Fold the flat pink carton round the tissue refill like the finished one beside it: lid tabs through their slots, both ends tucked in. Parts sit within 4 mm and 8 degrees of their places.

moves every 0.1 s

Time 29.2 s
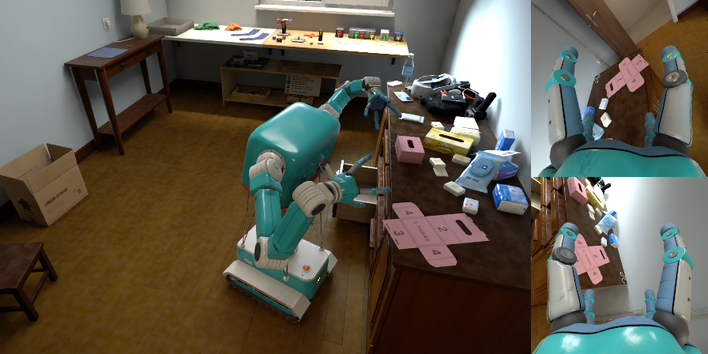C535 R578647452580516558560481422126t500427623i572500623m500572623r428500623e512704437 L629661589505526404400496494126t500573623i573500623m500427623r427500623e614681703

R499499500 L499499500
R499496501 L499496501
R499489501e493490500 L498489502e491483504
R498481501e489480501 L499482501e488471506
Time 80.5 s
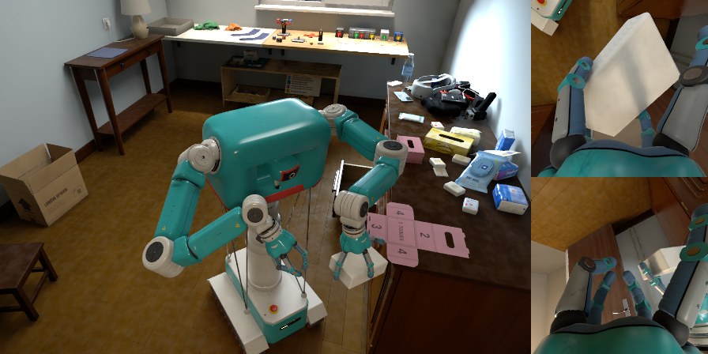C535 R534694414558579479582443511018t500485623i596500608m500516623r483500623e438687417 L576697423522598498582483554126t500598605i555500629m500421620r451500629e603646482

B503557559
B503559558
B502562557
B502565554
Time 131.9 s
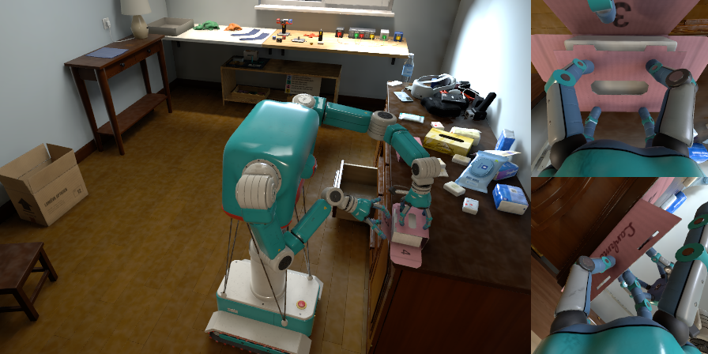C535 R615717493593536489535407488019t500483623i598500606m500515623r406500610e516730458 L639713487505600498454504589093t500553623i552500623m500447623r445500623e619657558

hold
Lr502500500
Lt500504500i504500500m500497500r498500500
L501499500t500507500i507500500m500494500r494500500
Lm500494500
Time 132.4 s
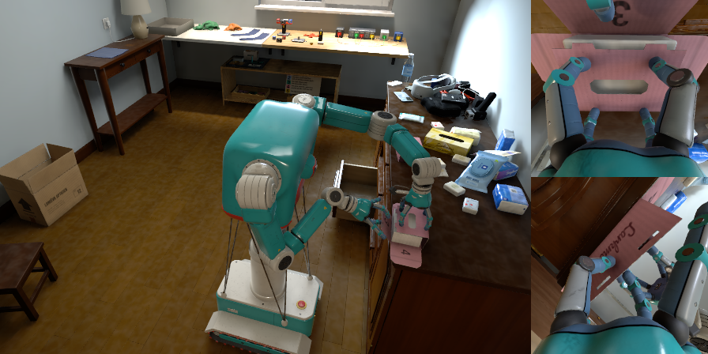C535 R615717493593536489535407488019t500483623i598500606m500515623r406500610e516730458 L640713487505600498454504589103t500558623i558500624m500442623r442500623e619657558

L502499499i505500500
Rt500501500
L501498499
L501498500500500501500
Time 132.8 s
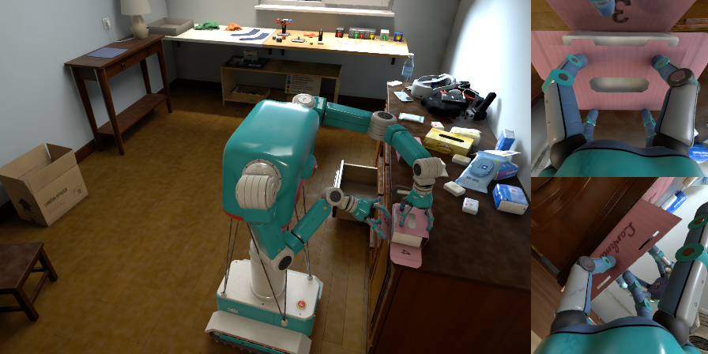C535 R615717493593536489535407488019t500483623i598500606m500515623r406500610e516730458 L640713487505600498454504589107t500560623i561500624m500440623r440500623e619657558

Rt500501499 L500500500501500503500
L500501500502500504500
L499501500501500504500
L499501500
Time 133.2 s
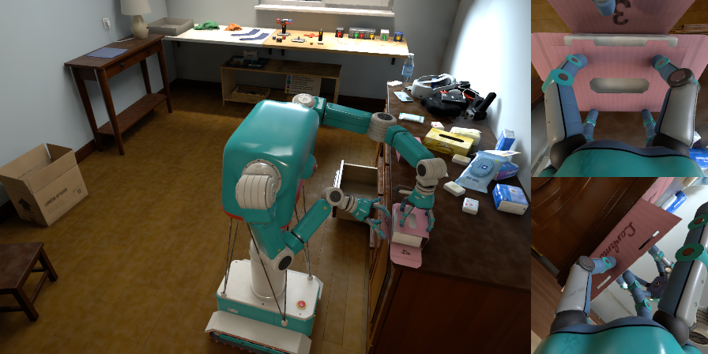C535 R615717493593536489535407488018t500484623i598500606m500515623r406500610e516730458 L641713487500600500454500589107t500560623i561500624m500439623r439500623e618657556

L498501501501500501500
hold
R501497499500500499500t500500501 L497501501
R503496499499500498500 L496501502
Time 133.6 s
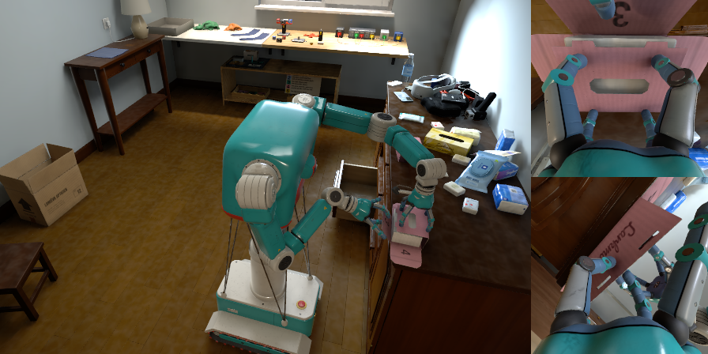C535 R616716493593535488534407489019t500484623i598500606m500515623r406500610e517730458 L640713487500600500454500589108t500560623i561500624m500439623r438500623e618657556

R504495499499500498500t500499501 L495502502e501498502
R505496499500500498500t500499500 Lm500501500r502500501
R506496498500500497500 L497502501
R507495497500500496500t500500499
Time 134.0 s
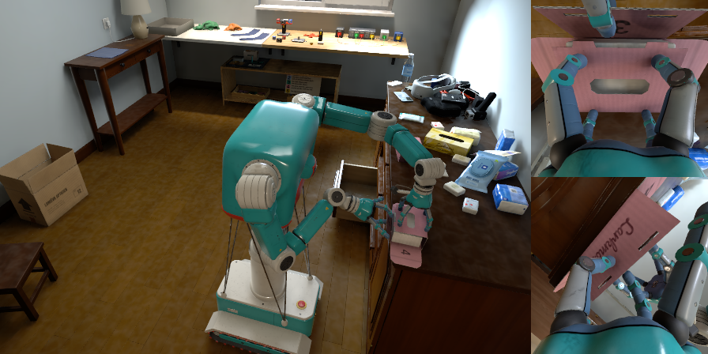C535 R618715492594531488530405489020t500483623i598500606m500515623r406500610e518730457 L639713487500600500454500589108t500560623i561500624m500439623r438500623e619656556

R506496498
R505497499500500498500t500501499 Lr503500501
Rt500502499 Lm500502501r504500501
Rt500503499
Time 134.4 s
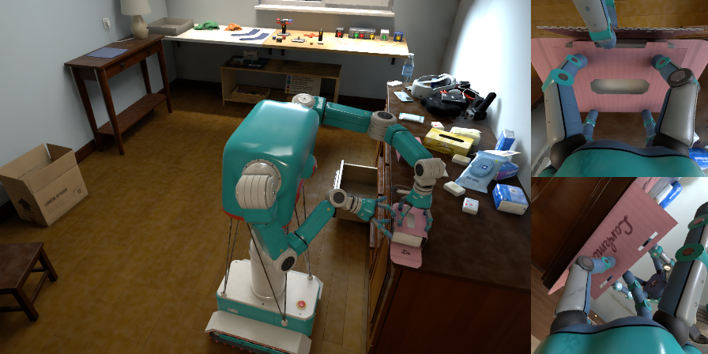C535 R620714492595529488528405489019t500483623i598500606m500515623r406500610e519729457 L639713487500600500454500589108t500560623i561500624m500439623r438500623e619656556

Rt500503500
hold
Rt500501501 Lr505500501
Rt500499501
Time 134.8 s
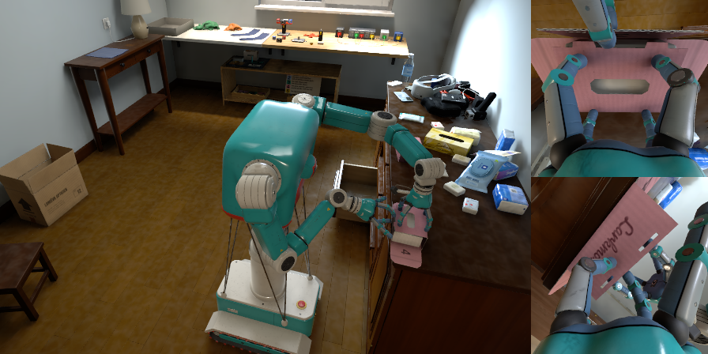C535 R620714492595529488528405489017t500485623i598500606m500515623r406500610e519729457 L639713487500600500454500589108t500560623i561500624m500439623r438500623e619656556

R500499499t500497501 L499502501
R500500499t500496501 L498502501
R500501500t500496500 Lr506500501
R500501500 L498502502
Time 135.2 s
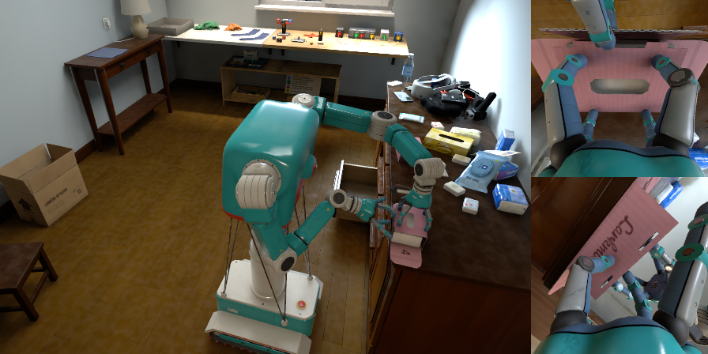C535 R620715492595529488528405489021t500481624i598500606m500515623r406500610e519730456 L639713487500600500454500589108t500560623i561500624m500439623r438500623e619656557

R501500500t500500499 L497502502m500503501
Rt500503498 Lm500503500r506500500
R501499500t500505498 L498502501
Rt500507498
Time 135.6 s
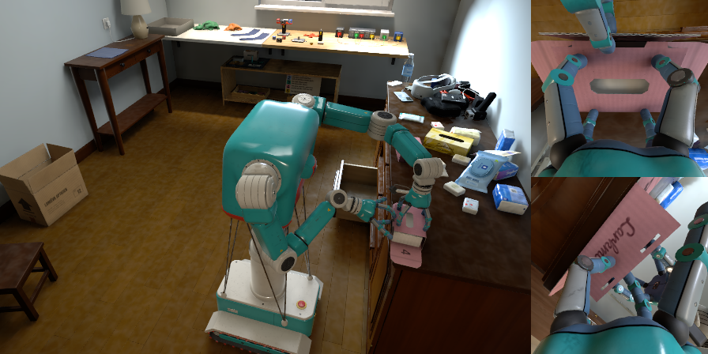C535 R620715492595529488528405489019t500484622i598500606m500515623r406500610e519730456 L638713488500600500454500589107t500560623i561500624m500440623r442500623e619656557

Rt500507499
Rt500504501 Lr502500501
Rt500501502 Lr501500501
Rt500497502m500497499 Lm500501501r500500501
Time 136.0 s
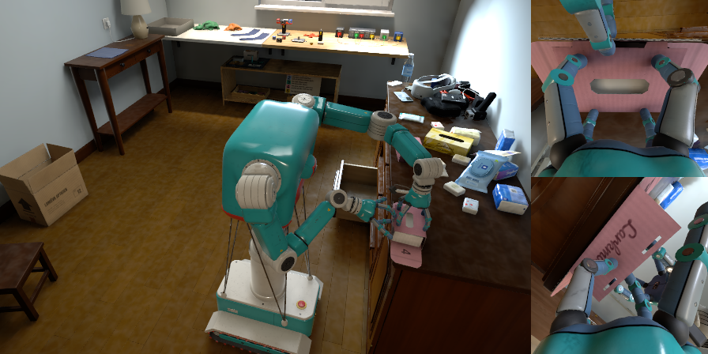C535 R620715492595529488528405489017t500487623i598500606m500517624r406500610e519729456 L638713488500600500454500589107t500560623i561500624m500440623r442500623e619656557

Rt500493502m500495498
Rt500490501m500494497 L500502501r499500501
Rt500491500m500494497 L501502500500500502500
Rt500494498 L502502500r498500500
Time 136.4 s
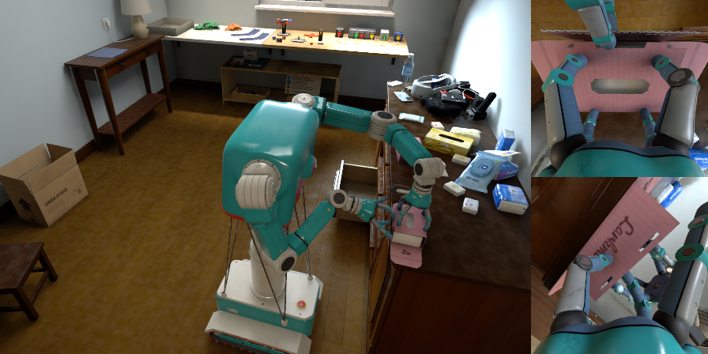C535 R620715492595529488528405489021t500477624i598500606m500511621r406500610e519729456 L638713487499600500454499589107t500560623i561500624m500440624r441500624e619656557

R501499499t500501497m500501501 L502502500r498500500
R502499499t500508497m500504502 L502502501m500499500r498500500
R502499499t500515497 L503502501500500502500r497500500
R502498499t500515498
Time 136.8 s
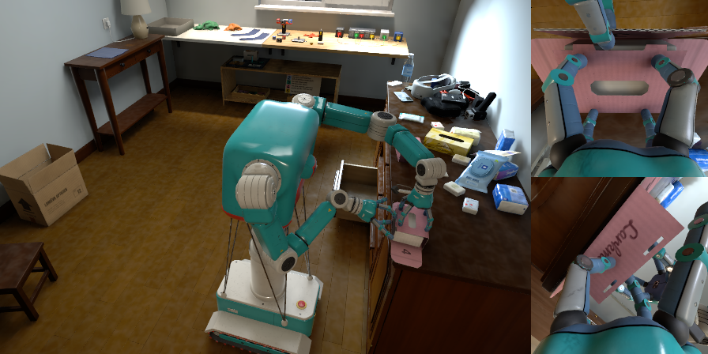C535 R621715491595529488528405489016t500486621i598500606m500515623r406500610e519729456 L640713487498600500454499589108t500560623i561500624m500439623r439500623e618656556

R502498500t500511498m500502501
R502498500 L499501500m500501500
Rm500496498
Rm500493497
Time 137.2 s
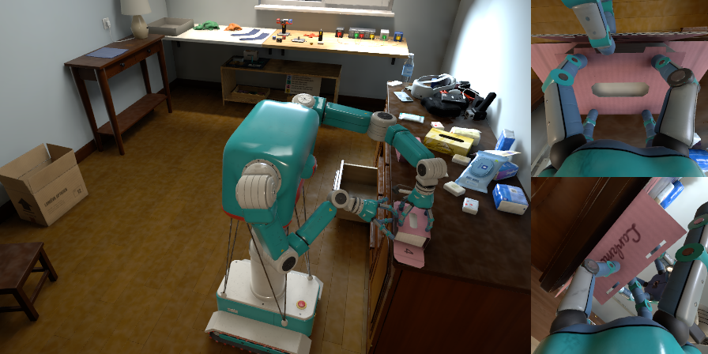C535 R622715491595529488528405489013t500492621i598500606m500518624r406500610e520729456 L640713487498600500454499589108t500560623i561500624m500439623r437500623e618656556

Rm500490495 Lr502500500
Rm500489495 Lm500501500
Lr503500501
Lr504500501
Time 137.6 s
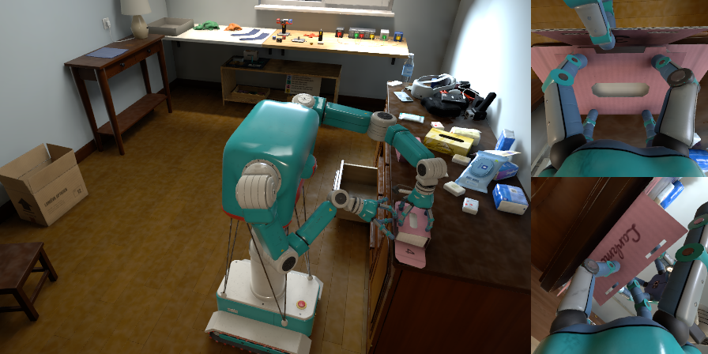C535 R621715491595529488528405489008t500491621i598500606m500513622r406500610e520729456 L640713487498600500454499589108t500560623i561500624m500439623r437500623e618656556

hold
R500499500499499500500 L500502501t500492500i493500499m500509500r510500500
R500500500 L502502500t500489500i490500499m500511500r513500500
R500501500500498501500 L503502499t500493500i494500500m500506501r508500501
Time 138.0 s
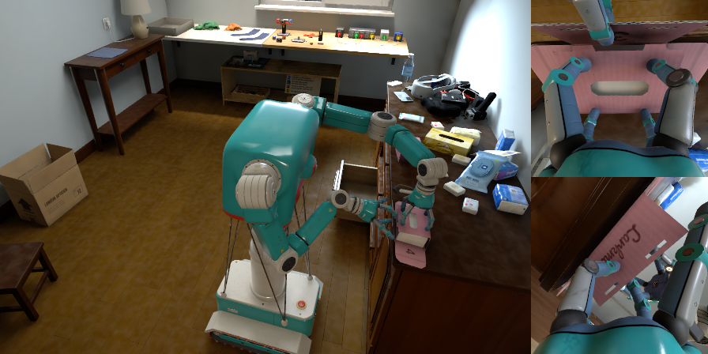C535 R621715491595530489529405490007t500491621i598500606m500512622r406500610e520729456 L641713487498600500454499589094t500552623i554500623m500445623r443500622e618656555

R499501500 L502502499t500490500i482500500m500520500r521500501
R496502501500499502500 L502502499501500501500t500477497i463500494m500539493r539500494
R491504502500499504500 L503502499t500467492i452500484m500551483r552500484
R486504504501499505500 L502502499t500508500i511500500m500489500r493500500
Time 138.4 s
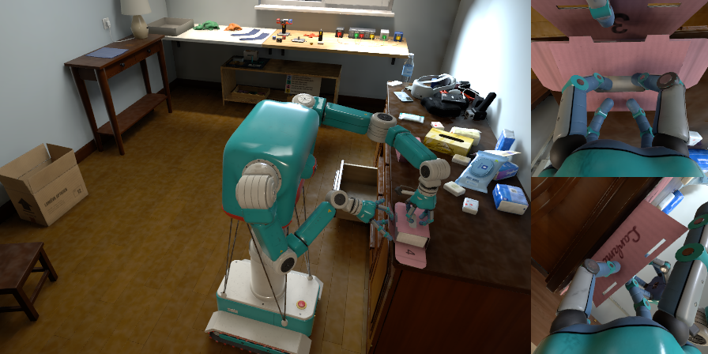C535 R619717492594534491533406490003t500492620i598500606m500509620r406500610e519730456 L642714486498600501454498589028t500526619i516500616m500484615r483500616e617656553

R481504505501500505500m500511505 L503500500500500501500t500521502m500472505r473500504
R478498507500500504500m500517506 L502499500r469500506
R477491506m500515506e490501503 Lt500508500m500481501r479500501
R482489505m500502501 Lm500489500r487500500
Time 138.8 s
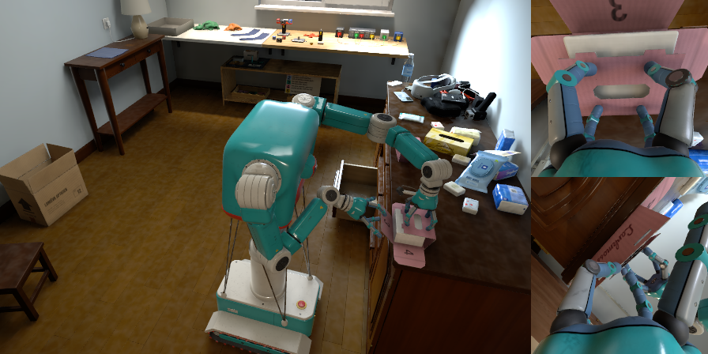C535 R610715494592539491538408490016t500494620i598500606m500523626r406500610e514730458 L643714486497600501454498589086t500550623i548500623m500451623r450500623e617656553

R491493502m500495498 L499499500m500492500r493500500
Rm500493497 L499498500499500499500r501500500
Rm500495498 L499498500499500496500r504500500
L499497500498500494500m500503500r505500500
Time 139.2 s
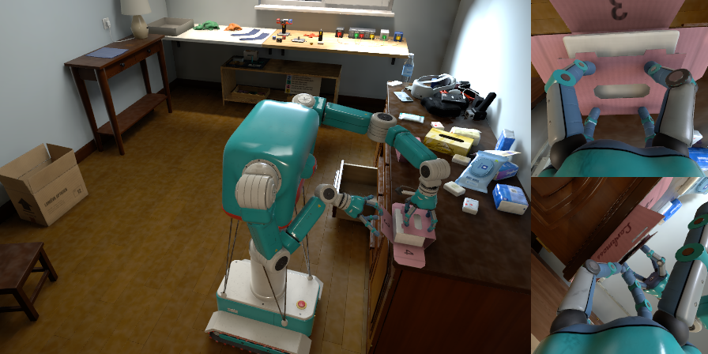C535 R609715494592539491538408490009t500494619i598500606m500516623r406500610e513730458 L643713486501600500454500589092t500550623i549500623m500445623r448500623e618656554

L499497500498500494500m500505500r503500500
L499497501498500496500
hold
L499499500500500499500
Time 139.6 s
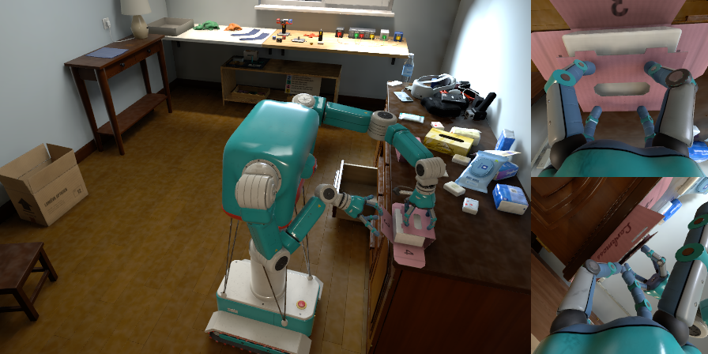C535 R609715494592539491538408490008t500494619i598500606m500515623r406500610e513730458 L643713486506600498455505589087t500550623i549500623m500450623r450500623e619656557

L499499500i501500501
hold
hold
hold
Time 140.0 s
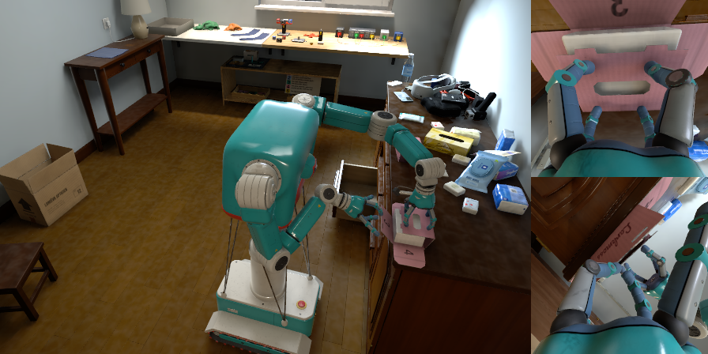C535 R609715494592539491538408490008t500494619i598500606m500515623r406500610e513730458 L643713486506600498455505589087t500550623i551500624m500450623r450500623e619656556

L501499500t500502500i502500500m500498500r498500500
L502499500500499500500t500507500i508500499m500493500r493500500
L502499500i509500499
L502498500500499501500i508500499
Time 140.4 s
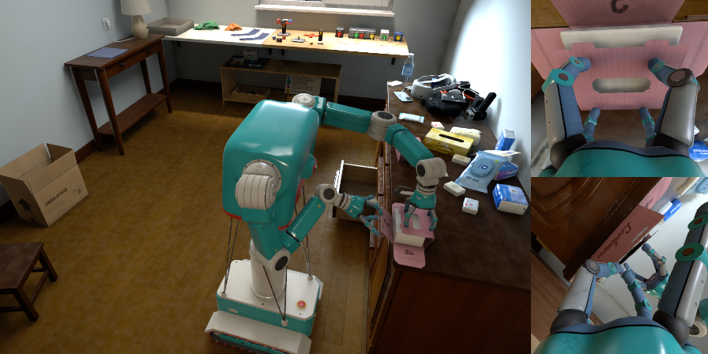C535 R609715494592539491538408490008t500494619i598500606m500515623r406500610e513730458 L644713486505600498454504588100t500557623i558500623m500444623r444500623e618656556

L501498500500499501500i502500500
L501499500i499500500
L500500500501499502500
L500501500501499504500i498500500
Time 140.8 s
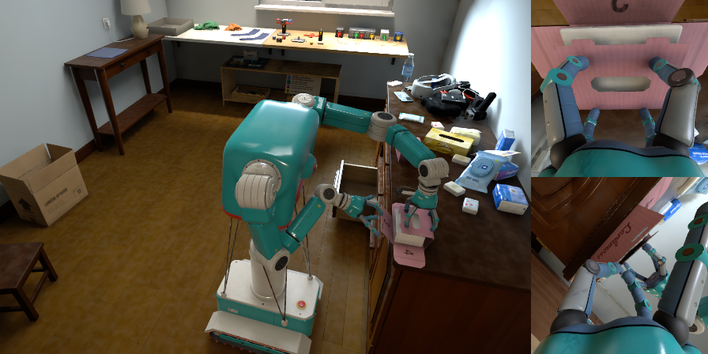C535 R609715494592539491538408490008t500494619i598500606m500515623r406500610e513730458 L644713486503600499452502588100t500557623i558500623m500443623r443500623e618656555

L500501500501500504500i498500500
L500501500501500503500
hold
hold
